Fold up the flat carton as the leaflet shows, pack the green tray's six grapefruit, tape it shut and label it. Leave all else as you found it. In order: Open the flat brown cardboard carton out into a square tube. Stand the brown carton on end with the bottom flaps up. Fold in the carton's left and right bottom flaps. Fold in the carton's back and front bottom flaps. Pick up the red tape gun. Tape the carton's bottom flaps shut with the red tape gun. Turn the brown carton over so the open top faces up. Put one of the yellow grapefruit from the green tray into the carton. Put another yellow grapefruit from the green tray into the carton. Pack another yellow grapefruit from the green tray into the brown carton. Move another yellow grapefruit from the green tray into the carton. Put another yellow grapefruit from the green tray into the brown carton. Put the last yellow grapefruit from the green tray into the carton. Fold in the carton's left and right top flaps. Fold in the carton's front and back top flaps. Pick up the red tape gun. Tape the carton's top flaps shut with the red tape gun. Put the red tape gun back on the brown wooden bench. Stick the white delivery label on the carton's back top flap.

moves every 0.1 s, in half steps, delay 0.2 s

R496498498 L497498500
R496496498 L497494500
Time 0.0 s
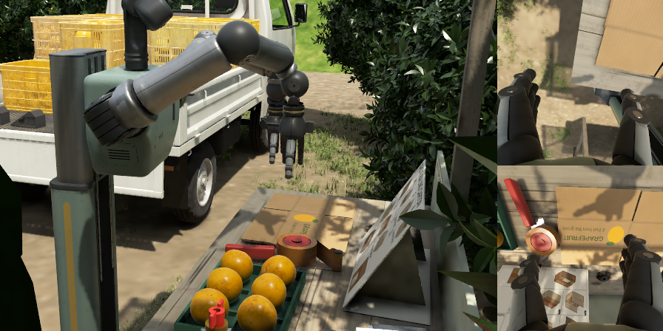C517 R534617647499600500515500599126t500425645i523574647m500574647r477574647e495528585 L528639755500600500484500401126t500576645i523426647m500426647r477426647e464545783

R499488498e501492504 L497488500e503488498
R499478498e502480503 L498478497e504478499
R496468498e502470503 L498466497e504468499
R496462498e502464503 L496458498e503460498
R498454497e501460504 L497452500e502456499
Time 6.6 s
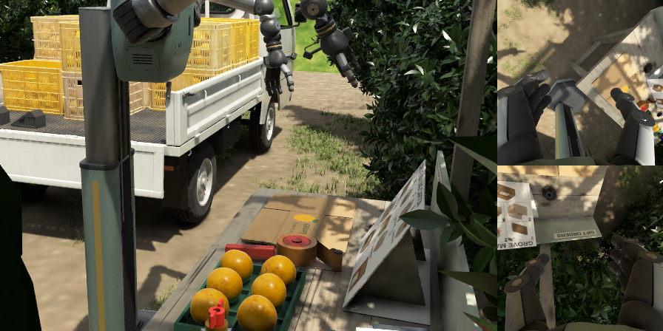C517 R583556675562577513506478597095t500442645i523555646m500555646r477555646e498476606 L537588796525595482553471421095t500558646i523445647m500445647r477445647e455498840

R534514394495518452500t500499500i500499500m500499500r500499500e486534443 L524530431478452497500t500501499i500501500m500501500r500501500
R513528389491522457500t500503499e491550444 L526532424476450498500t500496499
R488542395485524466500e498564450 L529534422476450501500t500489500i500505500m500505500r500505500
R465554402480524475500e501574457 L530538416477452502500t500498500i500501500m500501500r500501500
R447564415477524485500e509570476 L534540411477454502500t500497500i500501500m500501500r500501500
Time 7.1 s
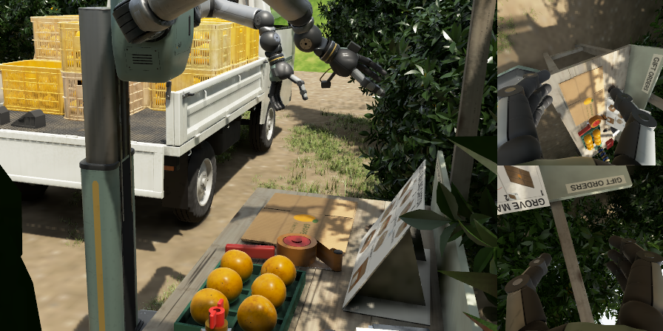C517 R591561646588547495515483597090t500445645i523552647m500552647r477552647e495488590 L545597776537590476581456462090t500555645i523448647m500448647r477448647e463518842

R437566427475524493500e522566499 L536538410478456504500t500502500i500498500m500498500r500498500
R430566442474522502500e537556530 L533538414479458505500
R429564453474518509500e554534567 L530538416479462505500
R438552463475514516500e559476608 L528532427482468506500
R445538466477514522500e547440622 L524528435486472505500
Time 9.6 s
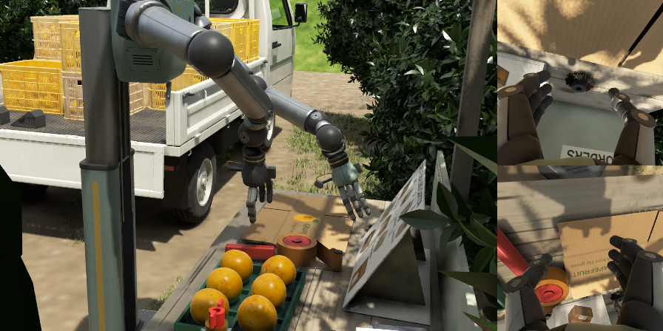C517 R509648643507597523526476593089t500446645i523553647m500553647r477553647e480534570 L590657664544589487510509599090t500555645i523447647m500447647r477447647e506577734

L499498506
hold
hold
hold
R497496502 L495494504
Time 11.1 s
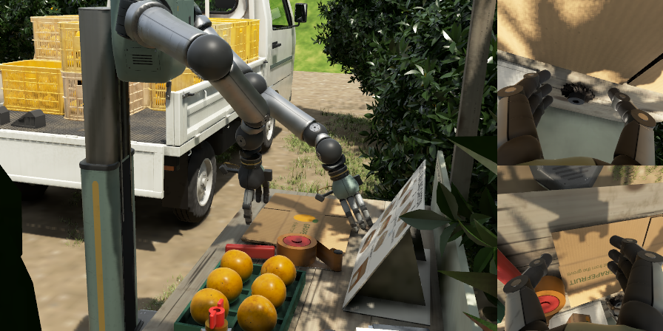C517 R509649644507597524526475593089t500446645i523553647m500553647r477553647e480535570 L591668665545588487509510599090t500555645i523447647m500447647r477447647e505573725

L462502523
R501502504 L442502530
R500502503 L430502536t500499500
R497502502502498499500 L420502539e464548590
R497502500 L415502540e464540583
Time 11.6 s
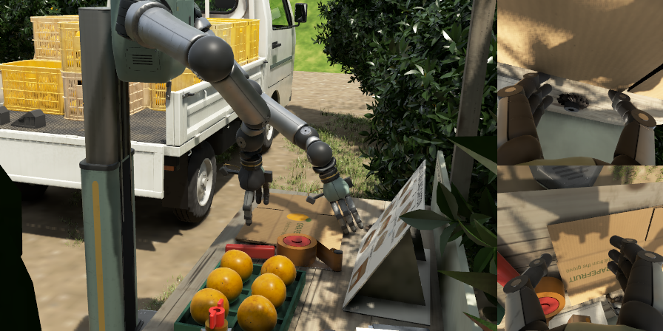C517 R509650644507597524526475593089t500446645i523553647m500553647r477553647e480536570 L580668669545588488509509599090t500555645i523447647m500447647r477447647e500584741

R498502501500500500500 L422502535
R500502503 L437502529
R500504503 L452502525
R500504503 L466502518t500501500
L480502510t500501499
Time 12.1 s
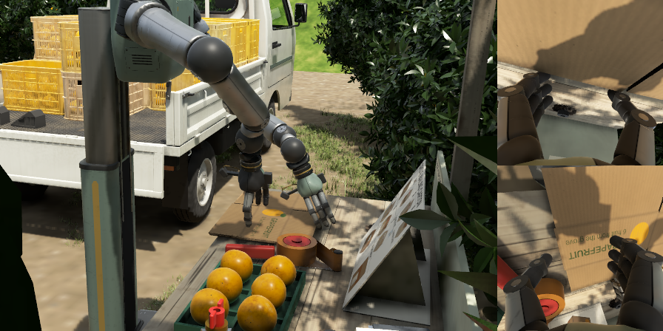C517 R509651644507597525526474593089t500446645i523553647m500553647r477553647e480536570 L563668677545588487509510599089t500554645i523447647m500447647r477447647e492592759

R498502501 L494490505
R498504501 L504460502
R500502503 L507430512t500501500
R500502503 L494418546
L482430580501502504500
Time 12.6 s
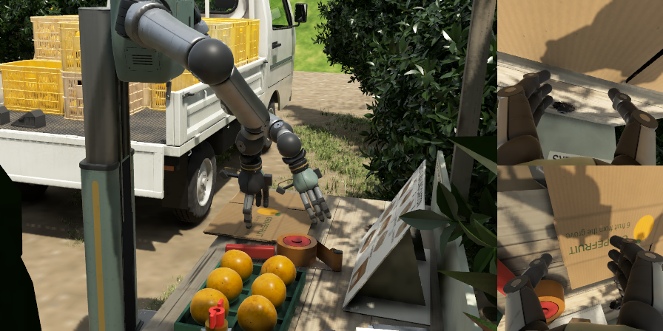C517 R509652644507597525526474593089t500446645i523553647m500553647r477553647e480537571 L562660679545588487509510599090t500555644i523447647m500447647r477447647e490593762

R498502504 L474454603507506512500
L472478617513508521500
R498504501 L473496619512508523500
L473506622511508522500
R498504501 L471510623513510521500e443520422
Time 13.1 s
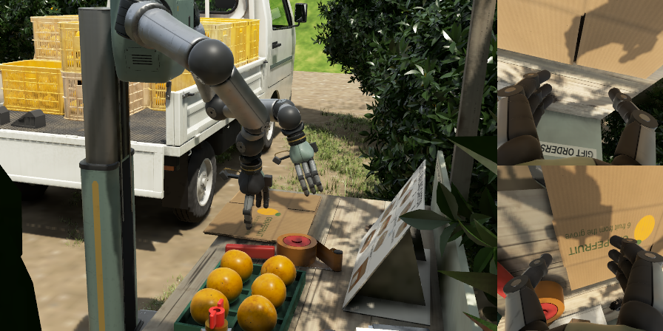C517 R509653645507597525526474593089t500446645i523553647m500553647r477553647e481538571 L556649706533594490513506599090t500555644i523447647m500447647r477447647e473601765

R500502503 L470514621513510521500e448512412
R500502503 L466518619513508521500e461506427
R498502501 L466520619514508522500e484500455
R498504501 L469520620514508522500e505496479
R500504503 L472522617511508522500e509498506
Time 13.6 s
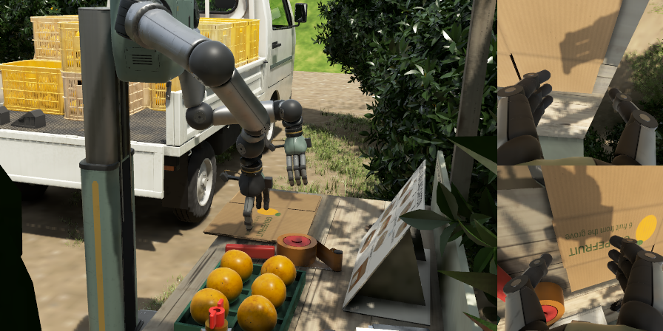C517 R509655645507597525526474593089t500446645i523553647m500553647r477553647e481538572 L549653739513599499522499598090t500555644i523447647m500447647r477447647e461604746

R500502503500498500500 L472524617509506516500e506502528
R498502501 L474520600507504510500
R498500501 L485508551
L495500514
hold
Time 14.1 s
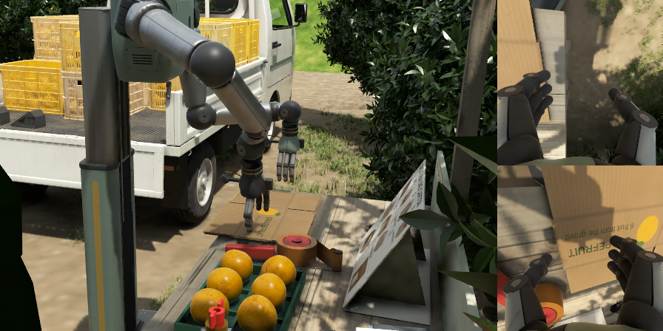C517 R509656645507597525525474593089t500446645i523553647m500553647r477553647e481539572 L543658765501600505527495596090t500555644i523447647m500447647r477447647e462604749

hold
R498498501
hold
R498498504 L498500501
hold
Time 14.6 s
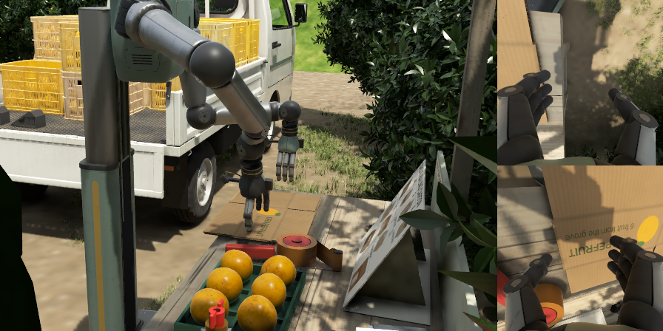C517 R510656645507597525525474593089t500446645i523553647m500553647r477553647e481539572 L543658765501600505527495596090t500555644i523447647m500447647r477447647e462604750

L499500498
R498498501
hold
R498500501 L497500502
R500516503500498500500 L490518500500498500500
R502538503500496500500 L483538497500496500500
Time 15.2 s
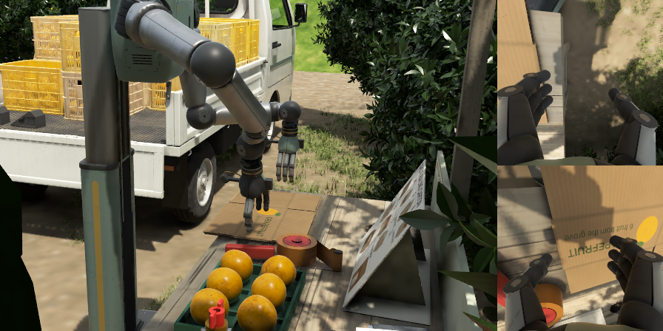C517 R510656645507597525525474593089t500446645i523553647m500553647r477553647e481539572 L543659765501600505527495596090t500555644i523447647m500447647r477447647e462604750

R502544503 L484542499
R501534504e512518516 L492534499
R498524501 L497524500
R499518498 L500518500
R499510498 L499512498
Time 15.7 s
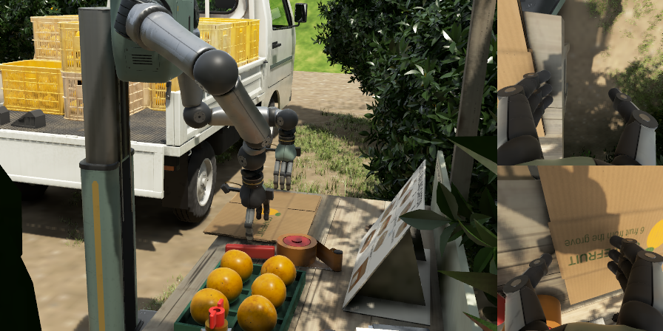C517 R510665646506597525523474594089t500446645i523553647m500553647r477553647e484544576 L540668764501600506525494597090t500555644i523447647m500447647r477447647e458605761

R500510500 L499512498500498500500
hold
Rt500498501
L499508498
R500504503t500497501 L499502498
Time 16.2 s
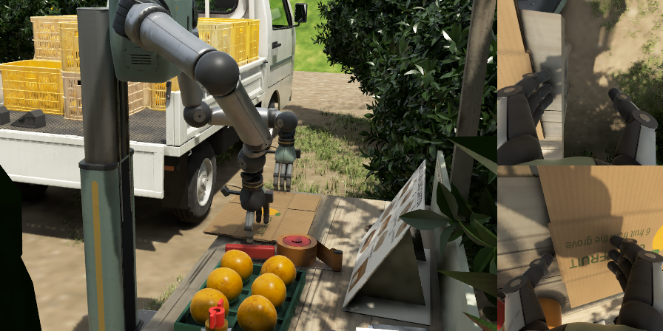C517 R510666646506597523524476594088t500447644i523553647m500553647r477553647e485545577 L540669765501600503525497597090t500555644i523447646m500447646r477447646e459604760

R499498506 L496498498
R498498511 L495496494
R500498517 L495498489
R501500522502500499500 L493498488504500499500m500499500r500499500
R501502522t500502500 L493500488
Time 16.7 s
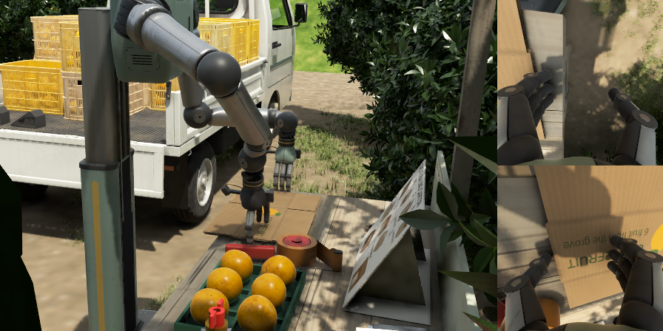C517 R510665647506597524524476594092t500443645i523553647m500553647r477553647e485545577 L540668763501600504525496597090t500555644i523448647m500448647r477448647e458605759

R502502516 Li500499500m500498500r500498500
Rt500505501 L498500497
R499500506t500507501 Li500498500
Rt500509501 Lm500497500r500497500
Rt500510501 Li500497500
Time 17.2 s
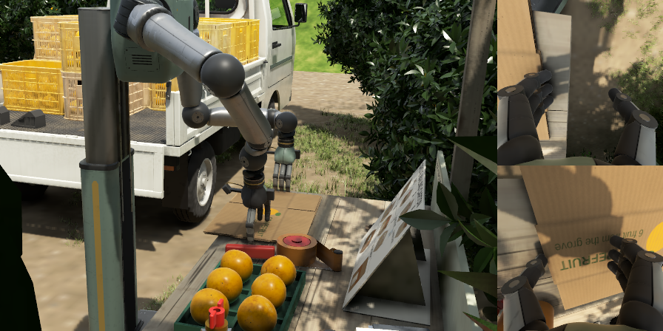C517 R511665650506597523524476594096t500439644i523553647m500553647r477553647e487546579 L539668762501600505524495597089t500555645i523449647m500448647r477448647e457605759

Rt500511501 L496498501497500482500
Rt500512501 L491494501492500461500m500496500
Rt500512502 L487496499492500466500i500497500m500498500
Rt500513502 L492500496495502484500i500496500m500500499r500501500
hold
Rt500513501 L499502496
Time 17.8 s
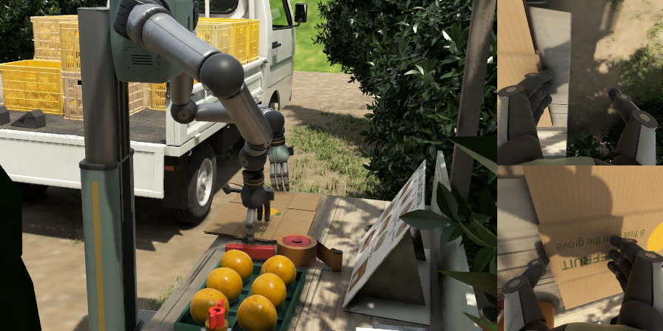C517 R511665650506597523524476594093t500442645i523553647m500553647r477553647e487546579 L538667762520598500523495597091t500555645i523450647m500447647r477446647e445604775

Li500492499
Rt500513501 Le506490532
Li500490499m500500501e517484557
L500500497i500489499m500499501e524480567
Li500489499e530476568
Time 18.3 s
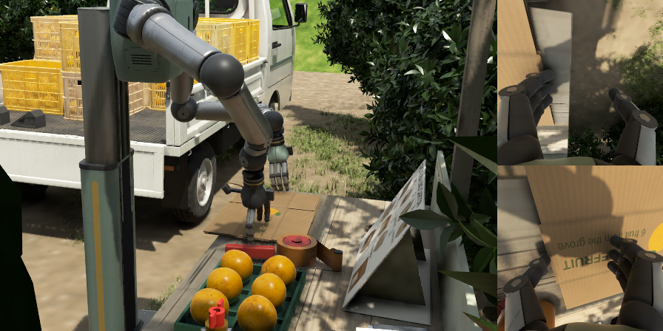C517 R511665649506597523524477594091t500444645i523553647m500553647r477553647e487546579 L538667762520598500524495597091t500556645i523451647m500447646r477447647e447602780

Rt500513500 Li500488499e532472568
Li500487499e533468565
L501500494i500487499e536464563
Rt500513500 Li500486499e541460559
L500500493e543460555
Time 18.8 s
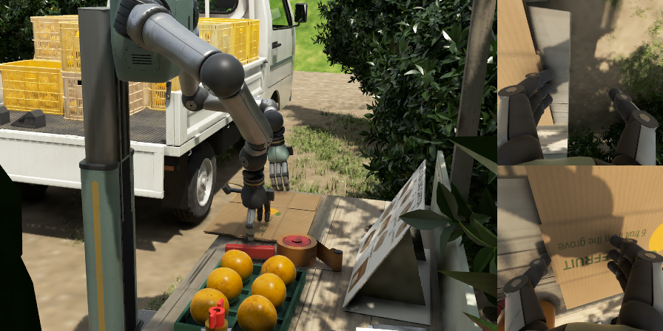C517 R511666649506597523524477594090t500445645i523553647m500553647r477553647e487546579 L538667762520598500524495597090t500556645i523450647m500448647r477447647e455594798

Li500485498e544460550
Rt500513501 Li500484498e543458543
Le544456537
L500500490i500483498e546456533
Li500482497e546458526
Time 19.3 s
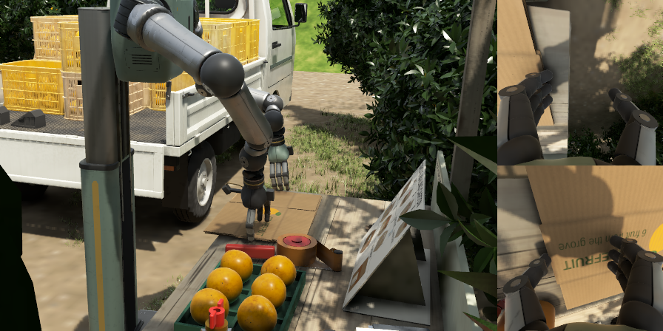C517 R511666649506597523524477594090t500445645i523553647m500553647r477553647e487546579 L538667762520598501524494597091t500556645i523450647m500447647r477447647e467582811

Le545458521
Li500481497e545458517
Le543462511
L499500488i500480497e540464508
Li500480496e541464505
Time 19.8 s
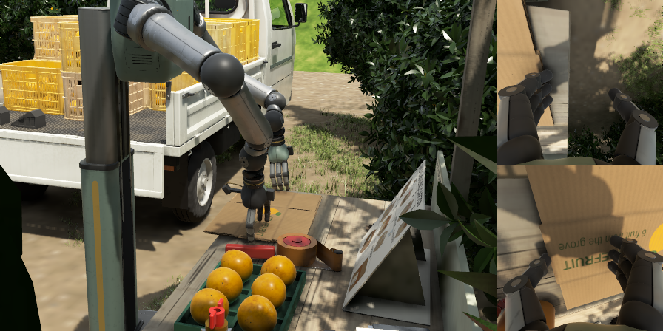C517 R511666649506597523524477594090t500445645i523553647m500553647r477553647e487546579 L538667763520598501524494597091t500555645i523450647m500447647r477447647e479570818

Li500479496e541466502
Le540468498
Li500479496e536472496
Li500479496
Li500478496
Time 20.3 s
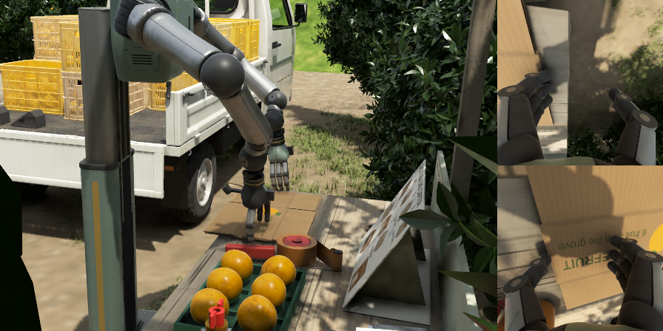C517 R511666649506597523524477594090t500445645i523553647m500553647r477553647e487546579 L538667763520598501524494597091t500555645i523449647m500447647r477447647e489559819

Rt500514501
Li500478495
Li500477495
L499504486501500509500
L503508488507500530500i500477495
R500496510 L503510488507500537500
R502490513 L501506487505498521500i500478495
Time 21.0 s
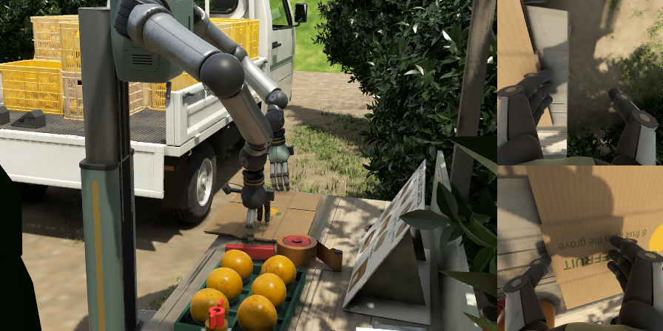C517 R511666649506597523524477594090t500445645i523553647m500553647r477553647e487546579 L538668763514599502524494597091t500555645i523448647m500447647r477447647e494561815

R501480519 L496502488502498506500
R502468523502500499500
R503458525 L495502486m500500499
R506450528502500499500e518472507 L497500485
R507442530t500518501e521468512
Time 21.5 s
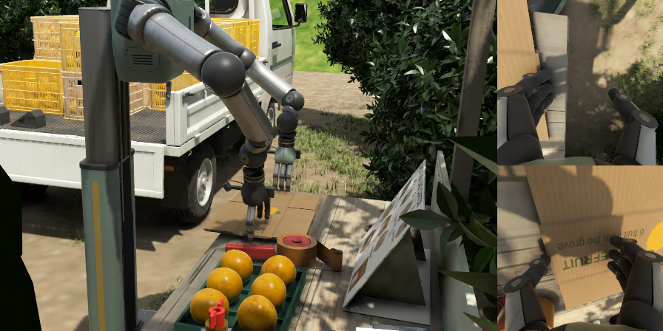C517 R511661651506597522524477595092t500443645i523553647m500553647r477553647e487543579 L539669764500600506524494597090t500555645i523447646m500447647r477447647e498562811

R509430536503500500500e518468507 L498500484m500499500
R508424541t500520500e520466510 L498498484
R508420549t500521500e523462511 L499498486r500498499
R511422556509498499500t500521500 L498498487
R512428568515498497500t500521500 L499496488
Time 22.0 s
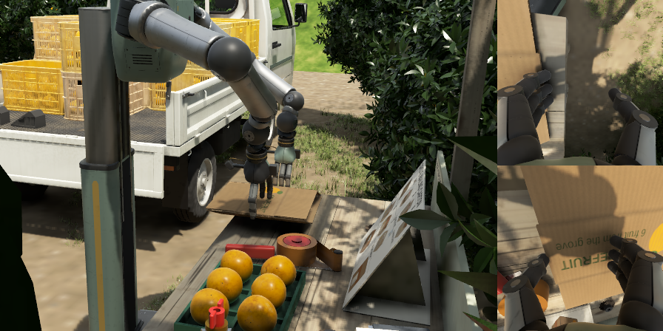C517 R513645656505598521524479595092t500442645i523553647m500553647r477553647e492533580 L539668764500600506524494597090t500555645i523448646m500448646r477448647e498562810

R515440578519500496500 L500496490r500498500
R518454589522500496500 L501496492m500498500r500497500
R520466585519500496500 L503498500496500501500i500484496m500499500r500499500
R520470585515500497500t500507500e529502536 L502496503488500501500i500489497
R517480584t500503500e541498557 L502492506482500503500i500493498r500501500
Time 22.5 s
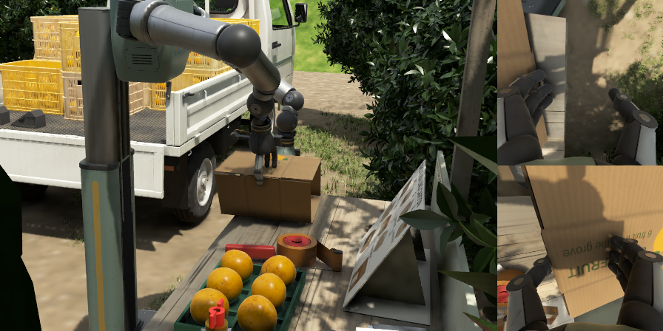C517 R517628675508594532523467592080t500456645i523554647m500554647r477554646e497530586 L539668765500600506524494597091t500555645i523437645m500447646r477446646e497561811

R516488583502500499500t500499501e546500573 L503488508474500504500i500498499
R515496578496500501500t500496501 L505486511469500505500i500501500
R515504571488500501500t500494500 L503488515472500506500i500504501
R513508565487500502500t500494500 L505488516475500506500i500505501
R512512558487500502500t500495500 L504486519478500507500i500505501
